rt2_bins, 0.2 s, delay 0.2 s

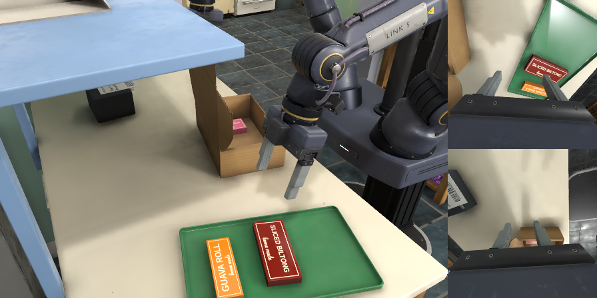R 503 -223 162, 14 7 -99, -98 14 -13, 44. L 537 275 107, 27 2 -96, -7 100 0, 82. Base. Camera 830 719 542, -32 -75 -58, -92 40 -1

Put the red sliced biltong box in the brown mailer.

0 128 128 128 128 128 128 153 137 145 118 128 128 182 65 128 128 128
